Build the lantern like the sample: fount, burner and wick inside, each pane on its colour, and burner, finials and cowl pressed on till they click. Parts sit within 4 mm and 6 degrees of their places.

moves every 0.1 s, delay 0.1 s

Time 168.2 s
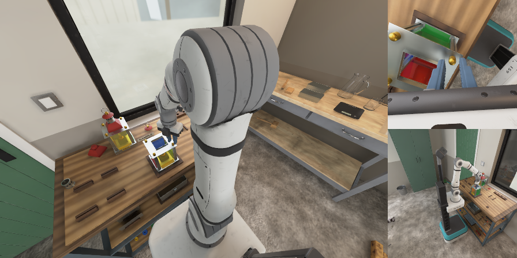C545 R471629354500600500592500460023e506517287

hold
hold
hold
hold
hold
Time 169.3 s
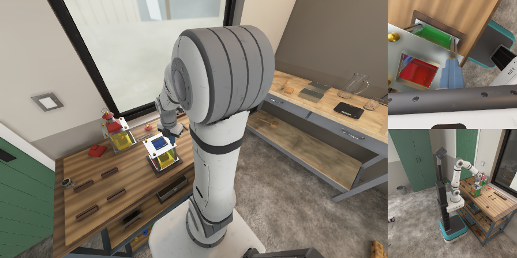C545 R471630355499600501592501460000e505517288

hold
R501516499
hold
hold
R497501499499500499540
R492487499499499499540
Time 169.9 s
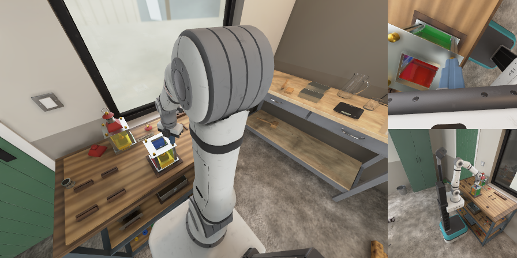C545 R471630355499600501592501460000e505517289

R477480499500497499540
R463483497501496499540
R449492498501493500532
R441497498501491500500
R439499497501490500500
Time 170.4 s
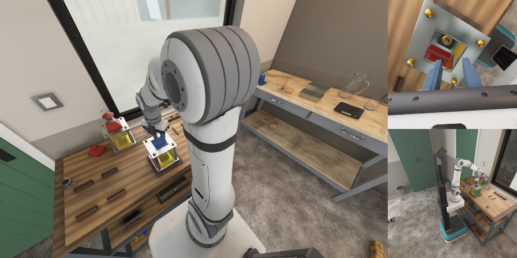C545 R453624353501600501595500468038e502518289

R438500497502490500500
R438500499502490500500
R438500501502490500500
R438500503502490501500
R439500505501490501500
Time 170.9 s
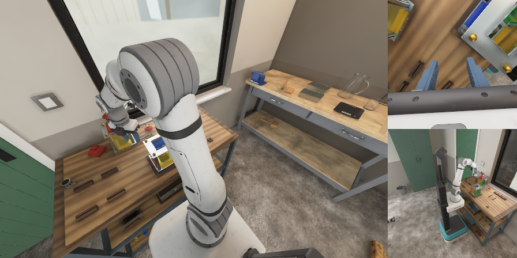C545 R419624353502600505599499486048e485522298

R439500508501490501500
R439500511502490501500
R439500513502490501500
R440500515502490500500
R441501518502490500500
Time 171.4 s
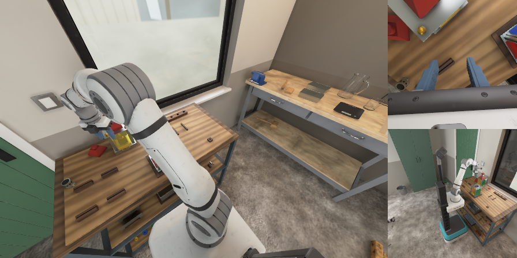C545 R386624358500600508600500504048e464533307

R442503520502490501500
R443508520502490501500
R445515520502490501500
R450527518502490501500
R457537516502490502500
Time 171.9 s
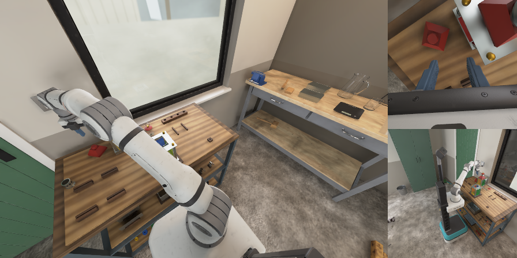C545 R356628367498599511597499523048e440558316

R469544512502491502500
R480546508502493501500
R490538504501495501500
R496528502501497501500
R499517501
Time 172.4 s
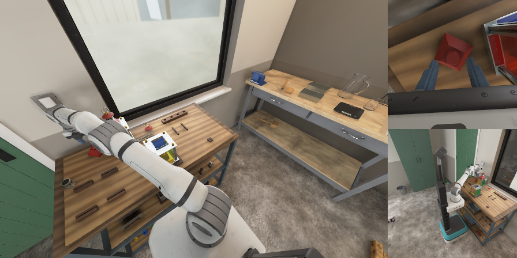C545 R343650372495599513593500536048e428582321

R499510500
R500505500
hold
hold
R500499500
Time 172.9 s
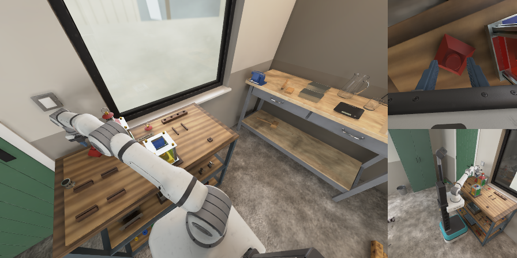C545 R343654372495599513593500536048e427584321

R500501500
R501507499
R502514498
R502514498
R501510499500499500468
R500504500
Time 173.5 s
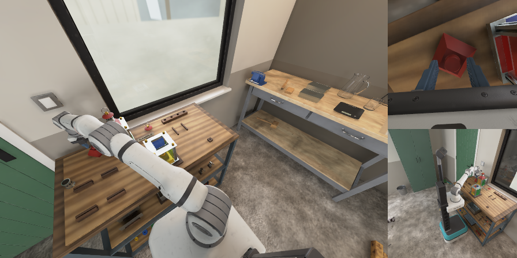C545 R343659371495599513593500536048e427584321

R500502500
hold
hold
hold
hold
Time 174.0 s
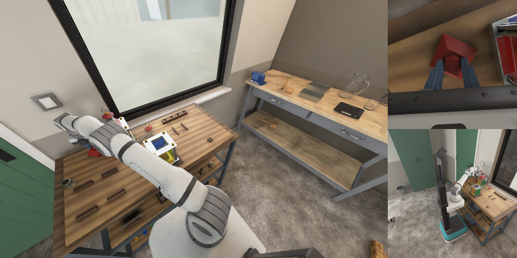C545 R343660371495599513593500537029e427584321

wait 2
R502492498500501500500
R505484494
R514476485500503500500
R524473475500505500500
R532473466500507500500
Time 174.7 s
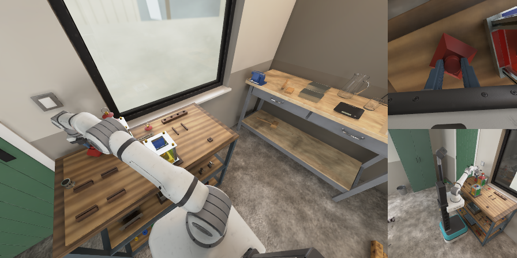C545 R346655368495599513594500535029e430576319

R538475460500509500500
R540477457499510499500
R540478457499510499500
R541478459499510500500
R543477461500510500500
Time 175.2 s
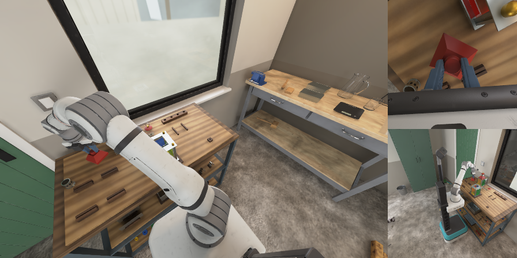C545 R366642348497599514598500519029e445546306

R547475467500510499500
R550474473499511499500
R552474482499511499500
R555473491499510499500
R556473501500510499500
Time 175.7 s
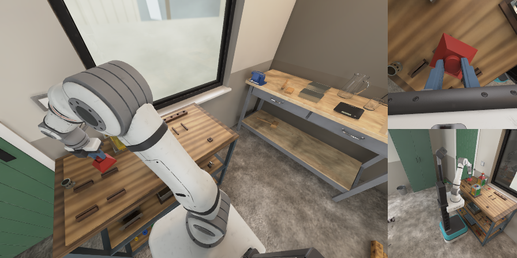C545 R392629332500599514600500500029e468528294

R555474510500511500500
R554475519500510500500
R552476525500510499500
R551478529500511499500
R551480531500511499500
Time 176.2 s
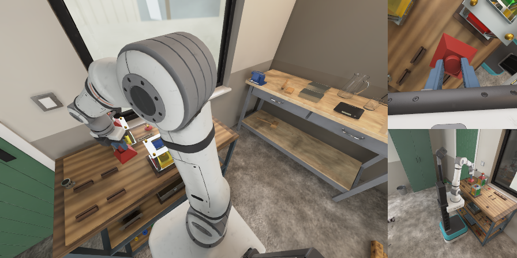C545 R421615338502599514598501482029e493519288

R551484533500510499500
R550490533500509499500
R543501528500508499500
R534510522500506499500
R521515514501503499500
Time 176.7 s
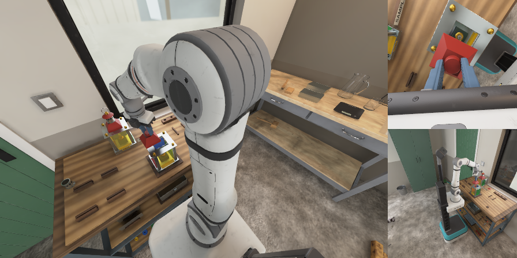C545 R447610354504599513593500464029e504517284

R509516508501502500500
R502512503
R500507501
hold
hold
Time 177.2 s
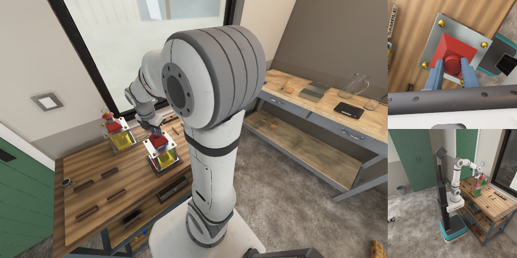C545 R453617358505599513592500461029e503517286

hold
R501502500
R501504499
R501504499
R500504499
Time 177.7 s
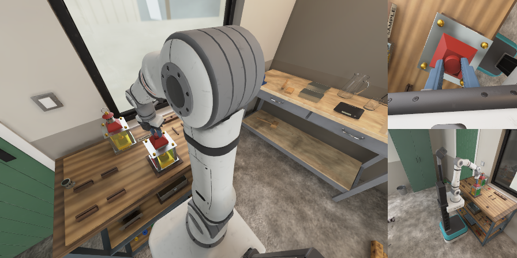C545 R453618357505599513592500461028e503517287

R500505500
R500506500
R500505500
R500504500
hold
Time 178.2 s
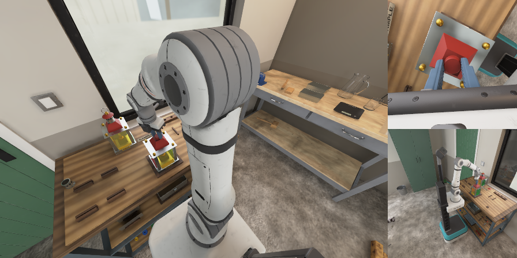C545 R453621357505599513592500461028e502517288

hold
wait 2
R500500500499500500513
hold
R500500500500500500500
hold
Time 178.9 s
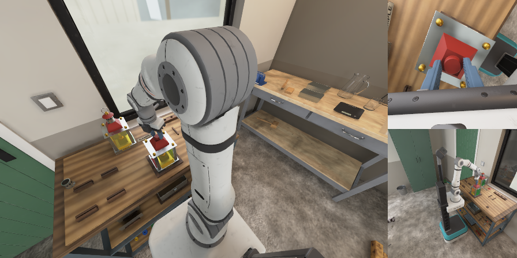C545 R453621357505599512592500461041e502518288

hold
hold
R500496500500500500514
R500488500
R495480498
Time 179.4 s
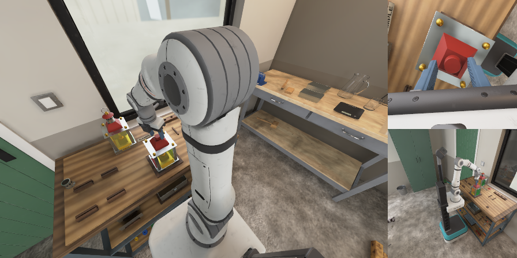C545 R453620357505599513592500461055e502518288

R486476495
R474481491499500500500
R460493487
R451505485498500501500
R447513483
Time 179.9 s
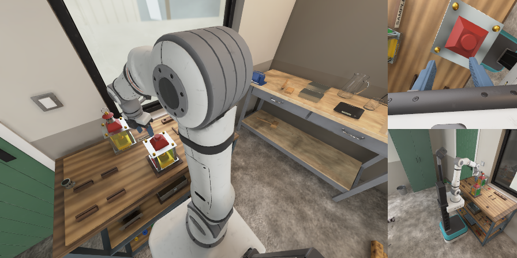C545 R439612353505599512592500461056e500518287

R447518483498500501500
R447521483
R447523483498500501500
R447524482498500502500
R447524483498500502500
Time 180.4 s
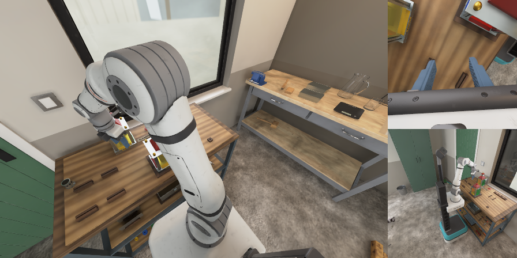C545 R411622343505600508592499461056e482522295

R447523483498500502500
R448524483
R448524483498500501500
R448523483498499502500
R447524484498499502500
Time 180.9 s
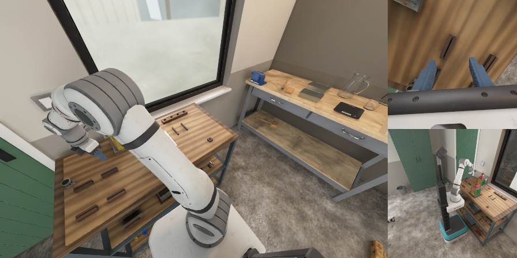C545 R383635334503600505592499461056e460533299

R448524483
R448524483498500501500
R448523484
R448523484498500502500
R450524484
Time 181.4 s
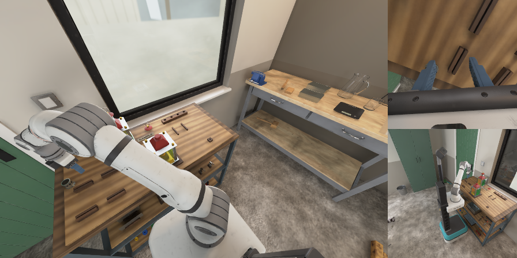C545 R355647324502600502592499462056e438552299

R456524486
R465523490499500501500
R477520494
R487516497
R494511498
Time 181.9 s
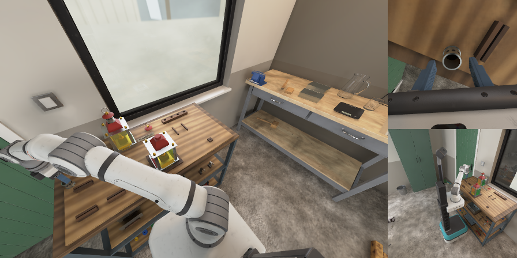C545 R336659318501600500592499461056e423574298

R498506499500500501500
hold
hold
hold
hold
R502505499
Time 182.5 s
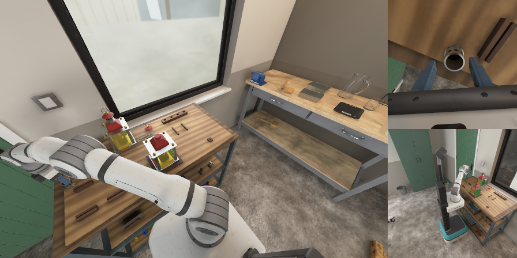C545 R335661318500600500592500461056e422576298

R503510498
R502513498
R501513499
R500511500
R500508500500500500468
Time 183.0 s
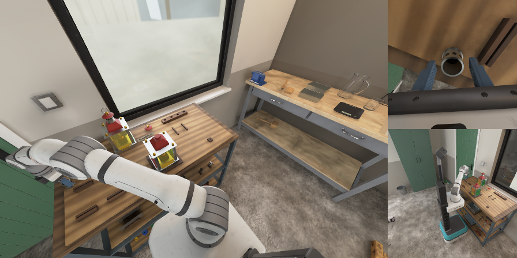C545 R336666317500600500592500461056e421577298

R500504500
R501502500
hold
R500500500
hold
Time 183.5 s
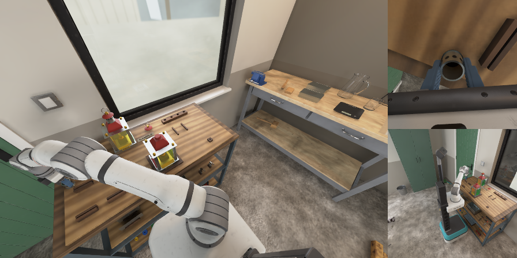C545 R336669318500600500592500461036e421578298

hold
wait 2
R501491500
R503481501
R511469506
R520462512
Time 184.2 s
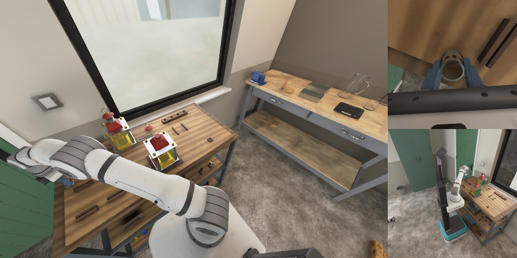C545 R336665318500600500592500461036e422576298

R531459518
R540462523
R545465525
R547469527
R549472527
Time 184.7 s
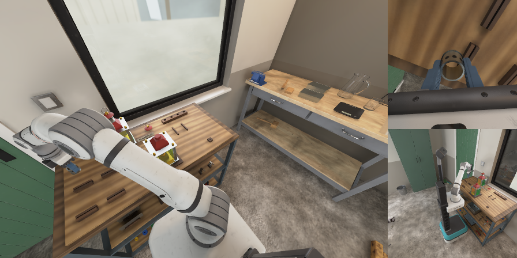C545 R353645328499600500592501462036e436554301

R550473527
R551474526
R552474524
R553474522
R553474520
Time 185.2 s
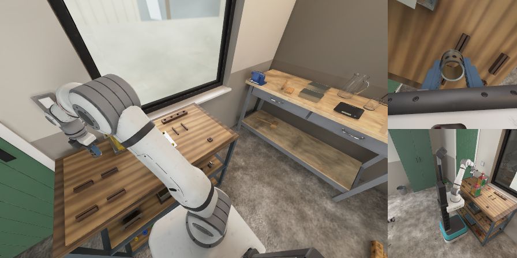C545 R380631342499600500592501461036e457536304

R554474518
R555474515
R556474513
R556474511
R557475510
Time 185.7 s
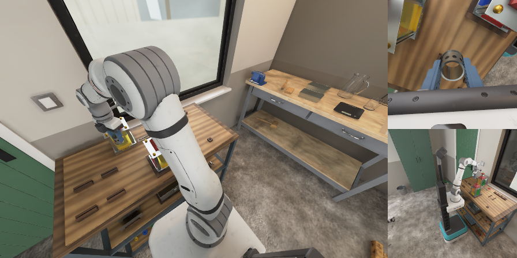C545 R410617351499600500592501462036e480524300

R558476509
R558479508
R557485507
R550497506
R540508506
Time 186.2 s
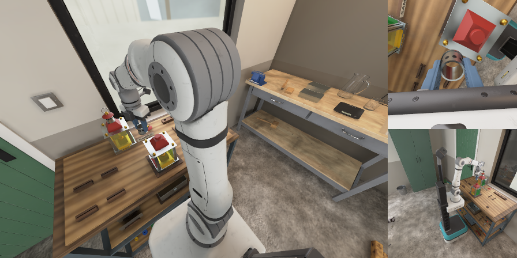C545 R441606356499600500592501462036e500518290

R524515504
R511516502500500499500
R503512501
R500508501
hold
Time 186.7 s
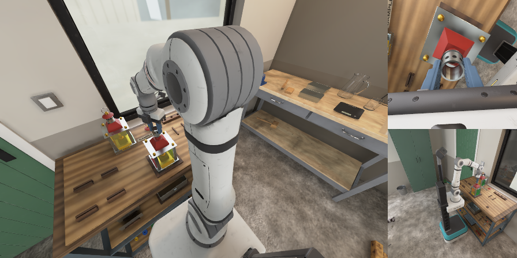C545 R453612357500600500592500461036e503517288

R500501500
hold
hold
R500501499
R500503499
R500504499
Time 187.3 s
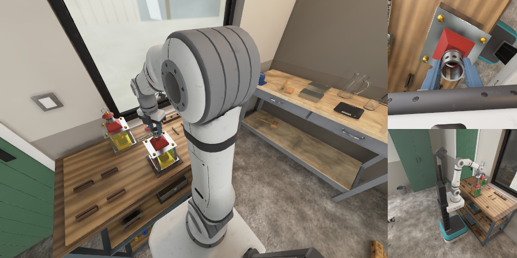C545 R453614357500600500592500461036e502518289

R500505499
R500506500
R500506500
R500506500
R500505500
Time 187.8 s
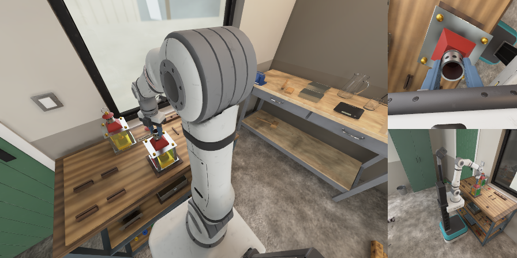C545 R453617357500600500592500461036e502518290

R500504500
R500503500
hold
hold
R500500500500500500513
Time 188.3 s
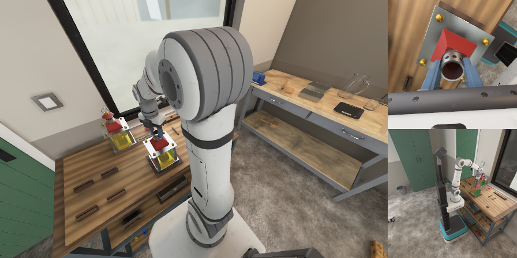C545 R453619357500600500592500461036e501518290

hold
hold
hold
R501495500
R501487500
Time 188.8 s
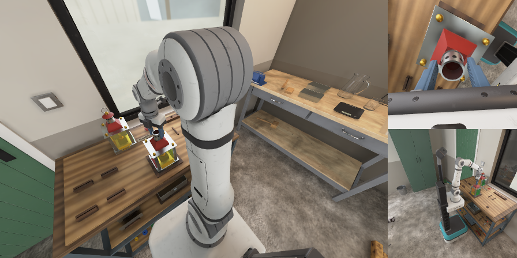C545 R453619357500600500592500461049e501518290

R499478502500501500500
R496471506500503500500
R490475516500508500500
R482488529500513500500
R475504541500517500484
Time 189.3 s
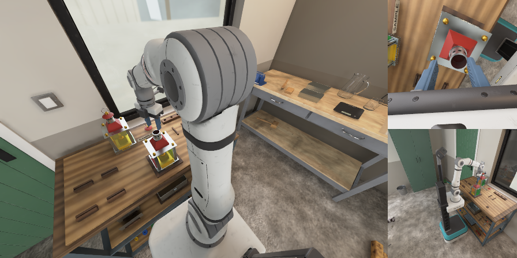C545 R450607362500600500589500454049e502518290

R471516547500521500500
R471523548500523500500
R471527548500523500500
R471530548501523501500
R471531547501523501500
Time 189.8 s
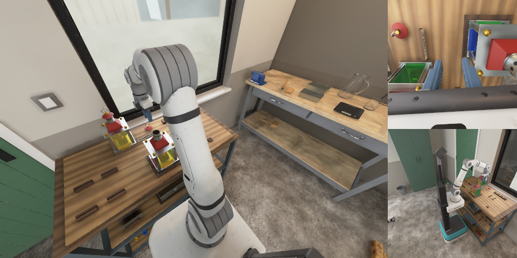C545 R434617387501600499564499423033e486527313

R472530546501523501500
R472531546501523500500
R473534546501523500500
R474537544501523501500
R476539539501523501500
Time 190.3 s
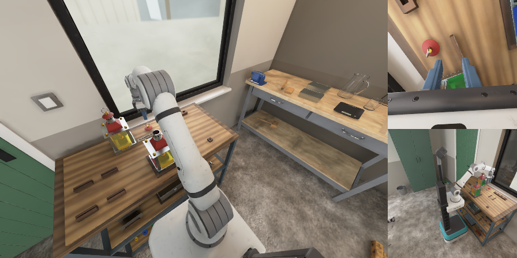C545 R419634411501600499526499403033e471547336

R480540533501521500500
R485538525501517500500
R491531515501511501500
R496522507501506501500
R498513502
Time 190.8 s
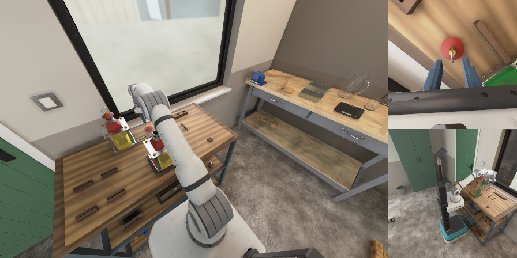C545 R411653425500600500495500400033e462570350

R499507501
R500502500500500500500
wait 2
R500500500
R500502499500501500500
R501507498500503500500
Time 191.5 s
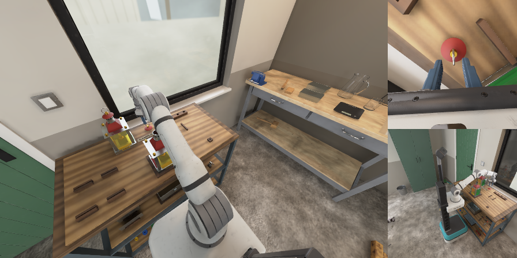C545 R411656425500600500494500400033e461572352

R501512498500504500500
R501517499500503500500
R501518499500502500500
R501516499
R500512500
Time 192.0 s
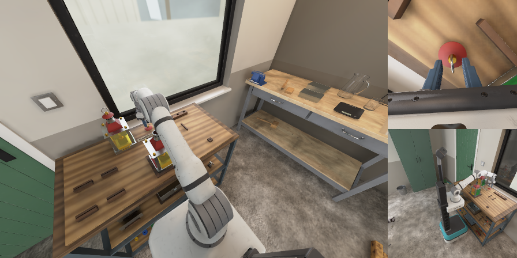C545 R411663425500600500489500401033e460574352

R500508500
R500505500500500500467
R500503499
hold
R500500500
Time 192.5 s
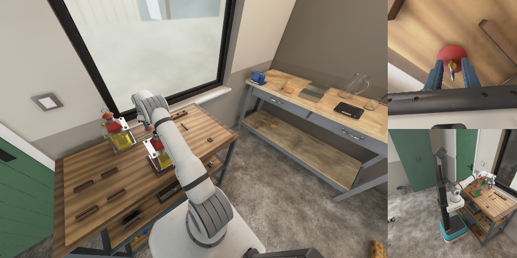C545 R411667425500600500489500401026e460576353

hold
hold
hold
hold
R501492499
R503483496500499500500
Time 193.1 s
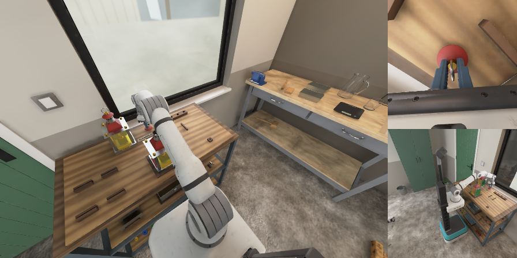C545 R411667425500600500489500401015e460576353

R507473489500496500500
R511467481500493500500
R516462472500491500500
R521460466500489500500
R523459463500488500500
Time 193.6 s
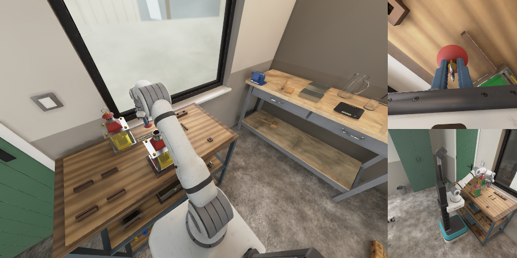C545 R417651415500600500500500400015e465560346

R523460462499487500500
R522460462499487499500
R523460463499488499500
R523460463500488500500
R523460462500488500500
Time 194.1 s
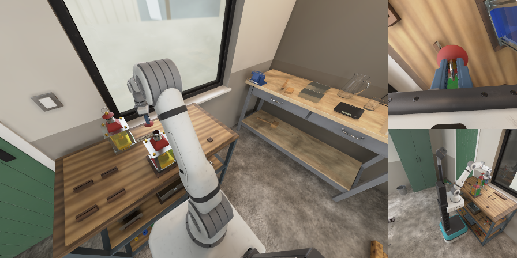C545 R429630395500600500523500403015e477537327

R523460462499487499500
R523461462499487499500
R523461462499488499500
R523462461499488500500
R523467462499488500500
